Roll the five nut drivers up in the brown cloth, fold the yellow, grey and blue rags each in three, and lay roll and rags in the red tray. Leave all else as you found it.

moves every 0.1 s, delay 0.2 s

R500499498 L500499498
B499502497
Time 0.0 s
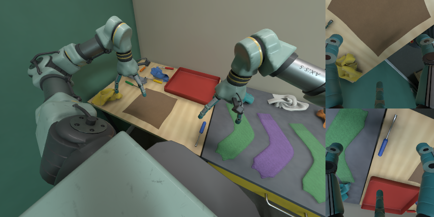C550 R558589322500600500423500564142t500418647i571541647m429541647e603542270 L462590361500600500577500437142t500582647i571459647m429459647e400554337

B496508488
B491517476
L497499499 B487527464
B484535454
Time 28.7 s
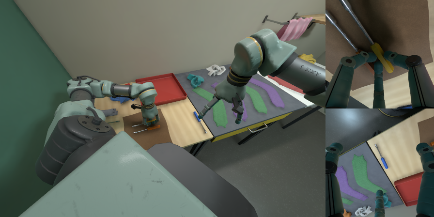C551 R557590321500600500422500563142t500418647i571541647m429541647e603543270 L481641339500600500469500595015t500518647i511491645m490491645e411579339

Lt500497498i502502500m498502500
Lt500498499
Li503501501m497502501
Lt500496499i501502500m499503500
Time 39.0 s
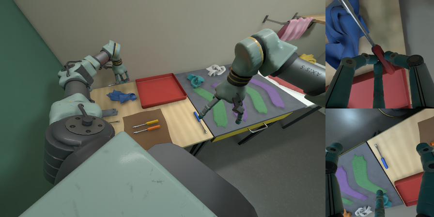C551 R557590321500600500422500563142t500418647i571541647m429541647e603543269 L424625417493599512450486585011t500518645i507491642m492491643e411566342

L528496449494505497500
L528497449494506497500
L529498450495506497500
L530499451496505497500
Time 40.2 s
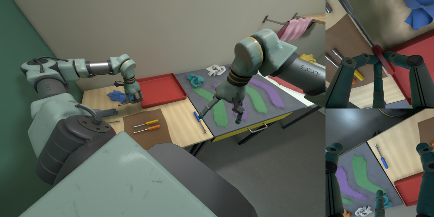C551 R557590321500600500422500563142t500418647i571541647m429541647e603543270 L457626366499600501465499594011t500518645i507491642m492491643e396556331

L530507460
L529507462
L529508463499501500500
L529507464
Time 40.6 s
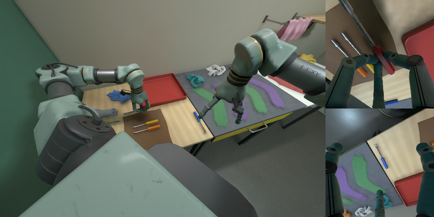C551 R557590321500600500422500563142t500418647i571541647m429541647e603543270 L468629351500600501467499595011t500518645i507491642m492491643e400562334

L528508466
L523508471
L518508477
L511509485
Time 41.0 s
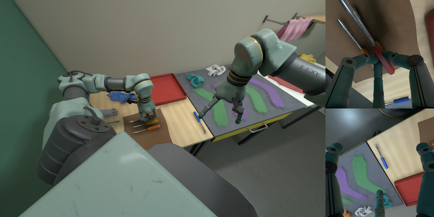C551 R557590321500600500422500563142t500418647i571541647m429541647e603543270 L479632339500600500468500595011t500518645i507491642m492491642e408573339

L506511491
L502512495
L501511497
L501507498
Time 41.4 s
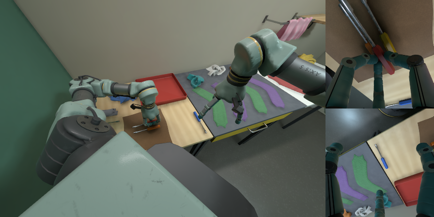C551 R557590321500600500422500563142t500418647i571541647m429541647e603543270 L483636334500600500468500595011t500518645i507491642m492491642e413579340

hold
hold
hold
hold
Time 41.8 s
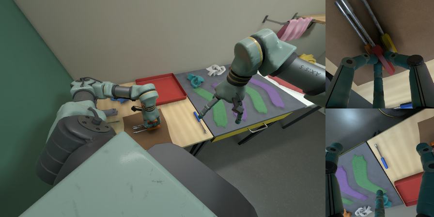C551 R557590321500600500422500563142t500418647i571541647m429541647e603543270 L483639334500600500468500595011t500518645i507491642m492491642e413581340

hold
L499498500
L499499501
hold
L500499500
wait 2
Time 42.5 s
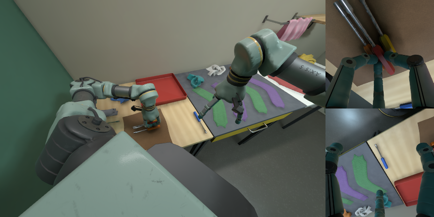C551 R557590321500600500422500563142t500418647i571541647m429541647e603543270 L483639335500600500468500595011t500518645i507491642m492491642e413581340

L500500499
L500502499
L500503499
L500503499
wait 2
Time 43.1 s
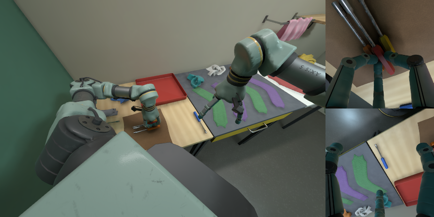C551 R557590321500600500422500563142t500418647i571541647m429541647e603543270 L483640335500600500468500595011t500518645i507491642m492491642e413581340

L500499498t500490496i496507497m504507497
Lt500495498i501504500m499504500
Lt500497499i504503501m497502501
hold
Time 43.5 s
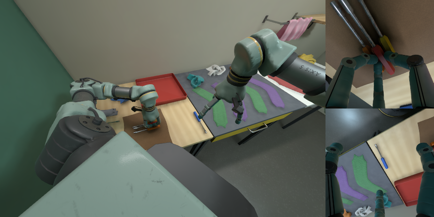C551 R557590321500600500422500563142t500418647i571541647m429541647e603543270 L483641335500600500468500595011t500518645i507491643m492491643e413581339

hold
Lt500497499i503502501m497502501
Lt500502500i507499502m492499502
Lt500507501i512496503m487496503
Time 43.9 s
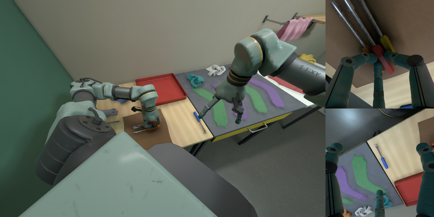C551 R557590321500600500422500563142t500418647i571541647m429541647e603543270 L483641335500600500468500595014t500519646i510491644m491491644e413581339

Lt500509501i513495502m487495502
Lt500510501
Lt500508501i507496501
Lt500506501i505497501
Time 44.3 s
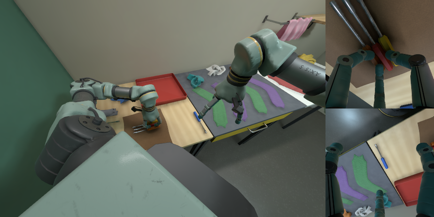C551 R557590321500600500422500563142t500418647i571541647m429541647e603543270 L483640335500600500468500595029t500523646i519489646m480488646e413581340

Li504498501m498499501
Lt500499500i504498501
Lt500497500m498500501
hold
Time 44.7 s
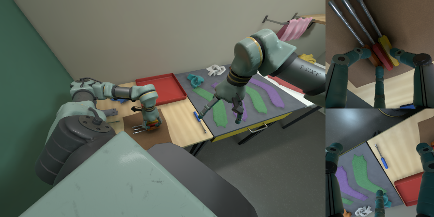C551 R557590322500600500422500563142t500418647i571541647m429541647e603543270 L483640335500600500468500595041t500531647i524486646m477486646e413581340

hold
Li502499501m498500501
hold
Li501500501
R500500500500499500500t500508500i493496500m507496500 L499498499
R500503504500496500500t500512500i490494500m510494500 L499495499
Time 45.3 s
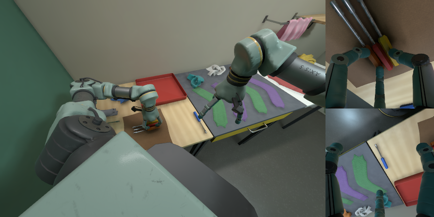C551 R557590322500600500422500563142t500418647i571541647m429541647e603543270 L483640335500600500468500595041t500528647i526485647m476486647e413581340

R499508509500493500500t500511500i490494500m510494500 L499490500m499499500
R499512513500490500500t500509499i491495499m509495499 L499485500i500501500
R499514516501487500500t500506500i491495500m509495500 L497481501i498501500m501500500
R499515517501485500500t500505500i491495500m509495500 L495480501m501500500
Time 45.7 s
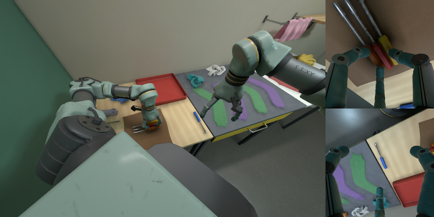C551 R557592324500600499419500559123t500430647i560535647m440535647e602543271 L482639335500600500468500595042t500528647i526485647m475486647e413581340

R499515517501485500500t500505500i490494500m510494500 L493481502i498500500
R499515517501485500500t500507500i490494500m510494500 L491483503
R498514517501483500500t500508500i490494500m510494500 L487485505500501500500
R498514517501482500500t500508500i490494500m510494500 L483487506
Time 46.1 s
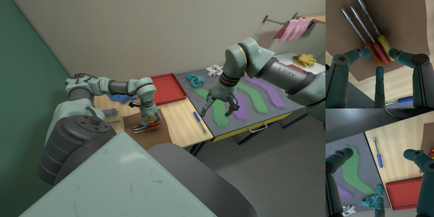C551 R556598330500600500410500543101t500437647i549528647m451528647e598546273 L481632336500600500468500595040t500528647i524486647m475486647e411577340

R498515517500481500500t500508500i490494500m510494500 L480487506500502500500
R499515517500481500500t500508500i490494500m510494500 L479488507
R499515518500480499500t500509500i489494500m511494500 L479487507
R499515518501480499500t500511500i491495500m509495500 L479488507500501500500
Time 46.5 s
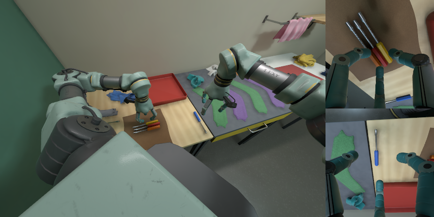C551 R555604337500600500402500522077t500447647i537521647m463521647e594548277 L474628338500600500470500595040t500528647i524486647m475486647e405570338

R498515518501480500500t500512500i495497500m505497500 L479487507
R498515517501480500500t500512500i497498500m503498500 L479487507501502500500
R499514516501481500500t500503500i496498499m504498499 L480488506
R499512514501483500500t500510497i484491494m516491494 L482490505
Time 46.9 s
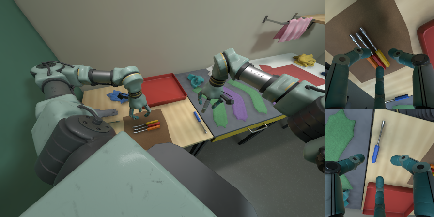C551 R555610344500600500400500497054t500460647i528516647m472516647e587550280 L467624341500600500471500596040t500528647i524486647m475486647e398560333

R499509511500487500500t500503500i498499500m502499500 L486491504500501500500
R499506507500491500500t500510498i491495497m509495497 L490493503
R499503504500495500500t500500501i508505502m492505502 L495495501
R500501501501497500500
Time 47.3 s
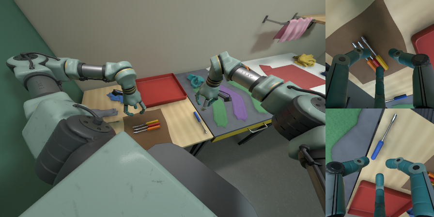C551 R554615350500600500403500477036t500469646i520512645m480512645e581552283 L461620344500600500473500596040t500528647i524486647m475486647e394550329

Ri508504502m492504502 L500498499
hold
hold
hold
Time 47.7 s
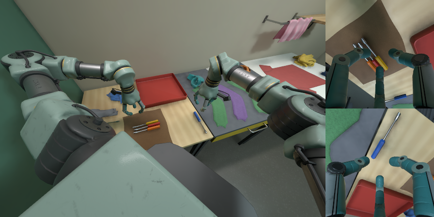C551 R554615351500600500404500473045t500469646i526515646m474515646e579553284 L460620344500600500473500596040t500528647i524486647m475486647e393548328

hold
R500498497
R500497496
hold
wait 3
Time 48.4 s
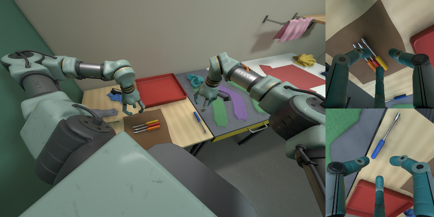C551 R554615350500600500404500473046t500469646i527515646m473515646e580552284 L460620344500600500473500596040t500528647i524486647m475486647e393548328

hold
R501499498500501500500 B500500501
R501499497 L501499499500501500500 B500499502
R502499497 L502499500 B500499503
R502499496 L502498501 B501498504
R503498496500501500500 L503498501500501500500 B501498505
R504499496500502500500 L503498502 B501498506
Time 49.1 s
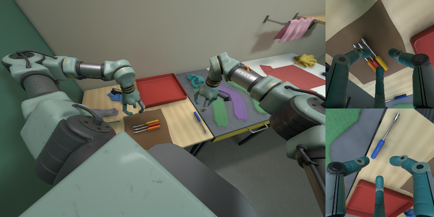C551 R555615350500600500404500474046t500469646i527515646m473515646e580552284 L460620344500600500474500596040t500528647i524486647m475486647e393549328

R505498496 L504499501500502500500 B501498507
R504498496500502500500 L503499502 B501497508
R504498496 L505499502500502500500 B501496509
R505499495500502500500 L506498502500502500500 B501496510
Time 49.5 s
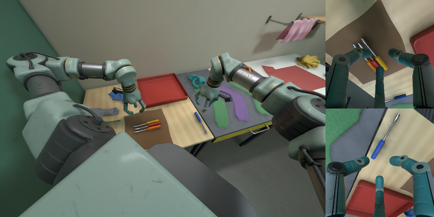C551 R556615350500600500403500475046t500469646i527515646m473515646e582552283 L461620345500600500475500597040t500528647i524486647m475486647e393550328

R506499494500502500500 L506498503501503500500 B501496511
R507499494500503500500 L506499504501503500500 B501496511
R506498494500503500500 L506499504500503500500 B501496512
R507498494500503500500 L507499504500503500500 B502495513
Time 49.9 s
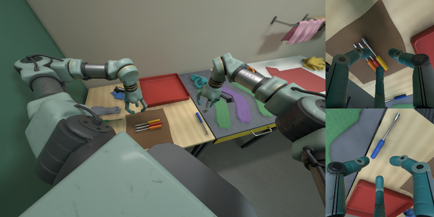C550 R554614350500600500403500478046t500469646i527515646m473515646e580551284 L460618349500600500477500597040t500528647i524486647m475486647e392552332

R507499494500503500500 L508498504500503500500 B502495514
R509499493500503500500 L509498504500503500500 B502494515
R509499493500504500500 L509498504500503500500 B502494516
R508498492500504500500 L509499505501504500500 B502494517
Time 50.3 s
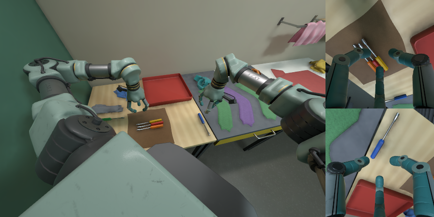C551 R561616346500600500402500482046t500469646i527515646m473515646e587553281 L467621348500600500482500598040t500528647i524486647m475486647e398558332

R509498492500504500500 L510499505501504500500 B502494517
R509498492500504500500 L510499505500504500500 B502493517
R509499491500504500500 L510498505500504501500 B502493518
R510499490501504500500 L512498505500504501500 B503493520
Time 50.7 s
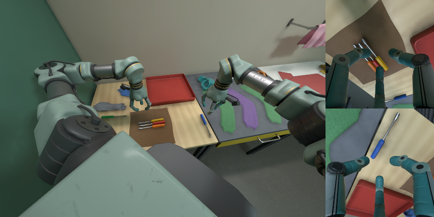C551 R564616344500600500401500486046t500469646i527515646m473515646e590553279 L470621351500600500486500599040t500528647i524486647m475486647e401562334

R510499490500504500500 L512499506500504500500 B503493520
R510499491500505500500 L512499506500505500500 B503492521
R511499490500505500500 L512499506500505500500 B502492521
R510498489500505500500 L513498505501505500500 B503492522
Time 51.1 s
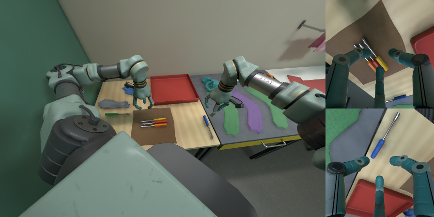C551 R566615340500600500400500492046t500469646i527515646m473515646e593552274 L472619351500600500491500600040t500528647i524486647m475486647e404565336

R511498488500505500500 L514498505501505500500 B503492522
R510498489500505500500 L515498505501505500500 B503491523
R511499489500505500500 L515499506500505500500 B503491523
R511499488500505500500e510505492 L515499505500505500500 B503491524
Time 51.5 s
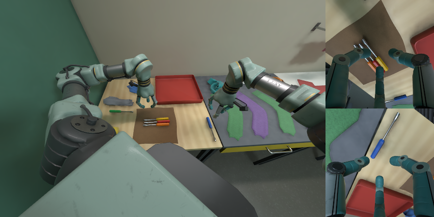C551 R569615336500600500400500498046t500469646i527515646m473515646e597552271 L476619354500600500498500600040t500528647i524486647m475486647e408568339

R511499487500506500500e510507492 L515498506500506500500 B503491524
R510499487500506500500e511507490 L515499505500506500500 B503491525
R510497487500506500500e510503491 L516498505500506500500 B503491525
R511500487500505500500e510502491 L516499504500505500500 B503491526
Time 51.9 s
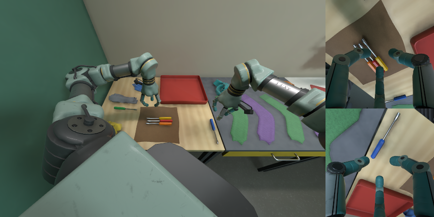C551 R575615333500600500400500505046t500469646i527515646m473515646e602553268 L483620357500600500505500600040t500528647i524486647m475486647e415571343

R511499486500505500500 L517498504501506500500 B503490526
R511499486500506500500 L517498504501506500500 B503490526
R511498485500506500500 L518499504500506500500 B503490526
R510498485500506500500 L518498504500506500500 B504491526
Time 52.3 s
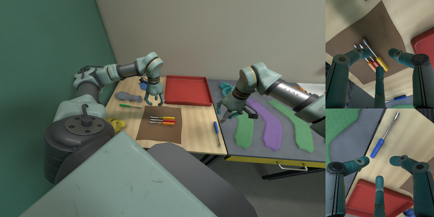C551 R574615330500600500401500511046t500469646i527515646m473515646e604555265 L484620359500600500510500599040t500528647i524486647m475486647e417572344

R510499485500506500500 L517499503500506500500 B504490527
R509499486500506500500 L517498503501506499500 B504490527
R510499485500506500500 L518499502500506500500 B503490527
R509498484500506500500 L518498502500506500500 B503490526
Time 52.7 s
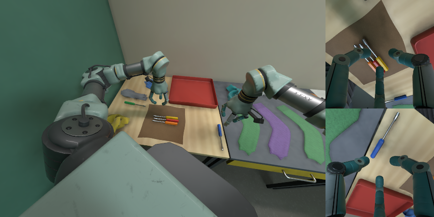C551 R584615327501600500402501519046t500469646i527515646m473515646e613555263 L497620364500600500519500598040t500528647i524486647m475486647e429573350

R509499483500506500500 L518498502500506500500 B503490527
R509499483500506500500 L518498502501506500500 B504490527
R509499484500506500500 L519498501501506500500 B504490527
R508499485500506500500 L519499501500506500500 B503490527
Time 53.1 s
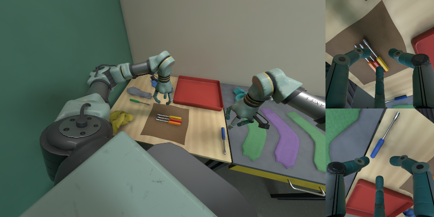C551 R587618317501600500404501526046t500469646i527515646m473515646e617558253 L502623360500600500526500596040t500528647i524486647m475486647e435576348

R508499484500506501500 L518498501500506499500 B503490527
R507498483500506500500 L517498500500506499500 B503490526
R507498483500506500500 L517498499500506500500 B504490526
R507499484500506500500 L519499499500506500500 B504491526
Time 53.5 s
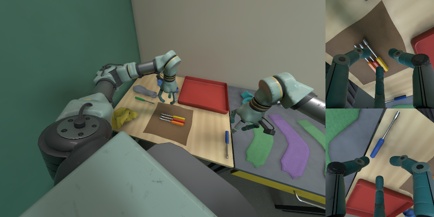C549 R589614317500600500406500534046t500469646i527515646m473515646e619555254 L508619367500600500533500594040t500528647i524486647m475486647e440573355

R507499484500506500500 L518499500500505500500 B503491526
R506499484500506500500 L518499500501505500500 B503491526
R505498483500506500500 L516498498501505500500 B503490525
R505498483500505500500 L517498497501506500500 B503490525
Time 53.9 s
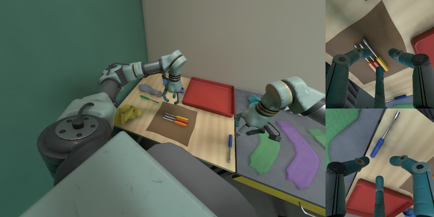C550 R591614312500600500409500541046t500469646i527515646m473515646e622556249 L515619368500600500541500591040t500528647i524486647m475486647e446573357

R506499484500505500500 L517498498500506500500 B503491524
R505499484500505500500 L517498498500506500500 B503491524
R504499485500505500500 L516499498500505500500 B503491523
R504499485500505500500 L515499497500505500500 B503492523
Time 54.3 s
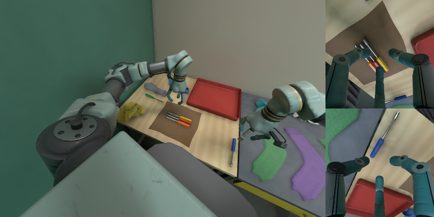C551 R593616304501600500412500547046t500469646i527515646m473515646e625558241 L521620365500600500547500588040t500528647i524486647m475486647e452574355

R504499485500505500500 L515498497500505500500 B503492523
R503499486500505500500 L515498497500505499500 B503492523
R503499486500505500500 L514499497500505499500 B503492522
R503499485500505501500 L514499496500505500500 B503492521
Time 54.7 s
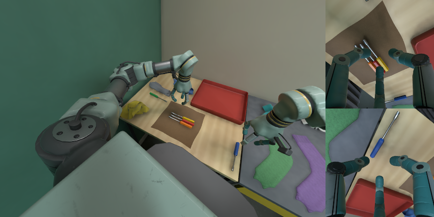C549 R593612303501600500415500553046t500469646i527515646m473515646e625554240 L525616368500600500553500585040t500528647i524486647m475486647e456569360

R503499486500505501500 L513499497500505500500 B502492520
R502499487500505500500 L513498496501504500500 B502493519
R502499487500504500500 L513498496501504500500 B502493519
R500498488500504500500 L512498496500504500500 B503493518
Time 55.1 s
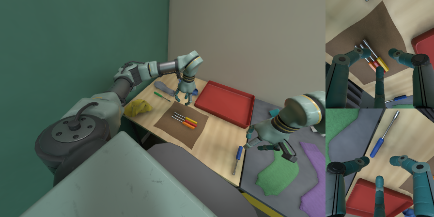C551 R596617298500600500418500557046t500469646i527515646m473515646e630561236 L532622367500600500558500582040t500528647i524486647m475486647e462574359

R501499488500504500500 L511499497500504500500 B502493518
R502499488500504500500 L511499497500504500500 B502494517
R501499489500503500500 L510499496500503500500 B502494516
R500498489500503500500 L509498496500503500500e513503498 B502495515
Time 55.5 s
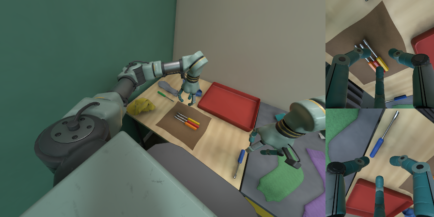C550 R597617294500600500421500562046t500469646i527515646m473515646e631561232 L536622366500600500562500579040t500528647i524486647m475486647e467574359

R500499490500503500500 L509498496500503500500 B502495514
R500499491500503500500 L508499497500503500500 B502495513
R500498492500503500500 L508499497500503499500 B502495513
R501498492500503500500 L508499497500503499500 B501495512
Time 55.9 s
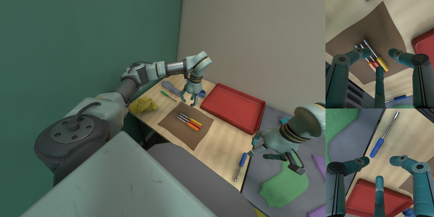C550 R604615287500600500424500565046t500469646i527515646m473515646e638559225 L546619362500600500565500576040t500528647i524486647m475486647e477572355

R500499492500503500500 L506498497 B501496511
R499499492 L506498497501502500500 B501496510
R499499493500502500500 L505498497501502500500 B501497509
R500499494 L505499498500502500500 B501497508
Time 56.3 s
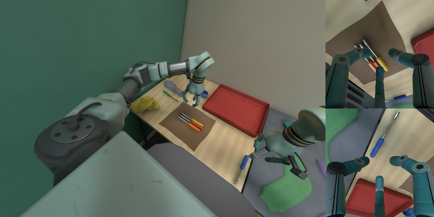C551 R598615283500600500427500568046t500469646i527515646m473515646e632559221 L544620360500600500568500573040t500528647i524486647m475486647e474572354

R500499495500502500500 L504499497500502500500 B501497507
R500499495 L503499498500502500500 B501497507
R500499496500502500500 L503499497 B501498506
R499499496 L502498498500501500500 B501499505
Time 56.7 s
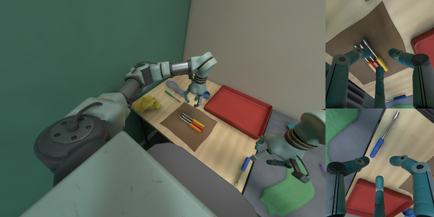C551 R599614282500600500428500569046t500469646i527515646m473515646e634559221 L546619361500600500569500572040t500528647i524486647m475486647e477571355

hold
R499498498 L500499499 B500499502
R499498498 L500499499
hold
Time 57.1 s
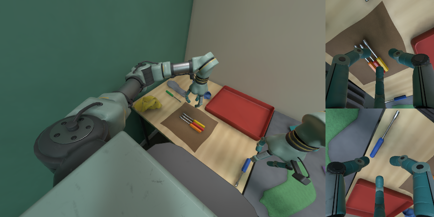C551 R599614281500600500429500571046t500469646i527515646m473515646e634560220 L547619360500600500571500571040t500528647i524486647m475486647e478571355

hold
hold
L498499500
R499500499 L496499503t500503500i503499500m498499500
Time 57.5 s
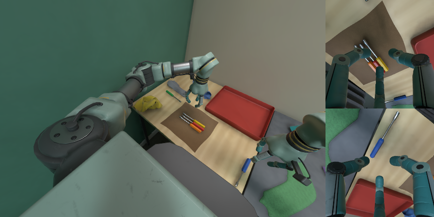C551 R599614280500600500429500571046t500469646i527515646m473515646e634560220 L548619360500600500571500571040t500528647i524486647m475486647e478571355

R499501499 L493499507
R499503499 L487500514500501500500e491493503
R499505499 L482501521e486491504
R499508499 L476501529i500500499
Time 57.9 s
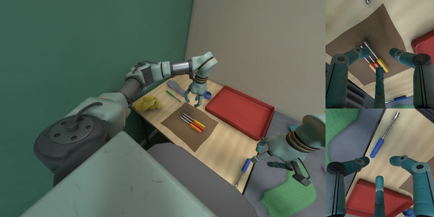C551 R599615280500600500429500571046t500469646i527515646m473515646e634560220 L546619362500600500571500571045t500531647i526485647m474485647e477571355

R499509499 L472502534500501500500i500500499
R499510498500501500500 L469502538500502500500
R500510498 L467502539
R500511498 L467502540500502500500
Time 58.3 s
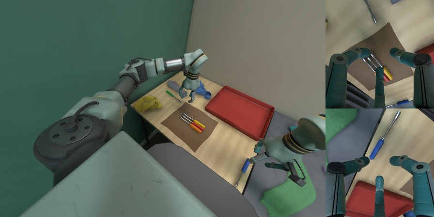C551 R599618280500600500429500571046t500469646i527515646m473515646e634562219 L538621372500600500572500570045t500531647i526485647m474485647e470568356

R500511499 L468503539
R499511498 L470504537501502500500
R499511498 L473504533
R500510499 L477506528501502500500
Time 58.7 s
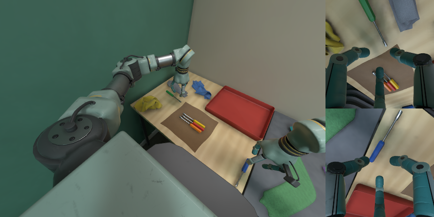C551 R599622280500600500430500571046t500469646i527515646m473515646e634564219 L527622387500600499573501568046t500531647i527485646m474485647e463566357

R500510499 L482508523
R500510499 L485511518500501500500
R500511498 L487513516
R500511498500501500500 L489514514500501500500
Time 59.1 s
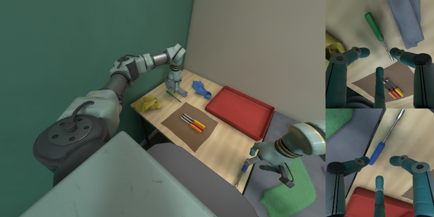C551 R599627280500600500430500571046t500469646i527515646m473515646e634567218 L519625397500600500575500567046t500531647i527485646m474485647e460566357

R500512498 L490515514
R500510499 L492513511
R500507499 L494509508
R500503499 L497504503
